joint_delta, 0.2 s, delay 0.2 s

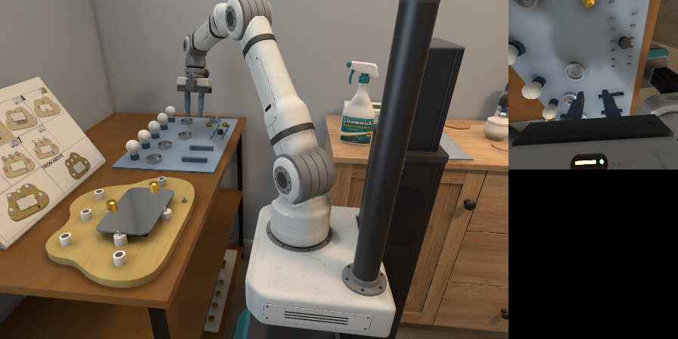R joints 52 33 80 12 80 38, 441 -411 884, 2 29 -96, -100 6 -1, 34. Torso joints 320. Base. Camera 80 702 1261, 12 -88 -46, -99 -13 0

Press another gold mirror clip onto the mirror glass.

R567659233481616456500 B500500500
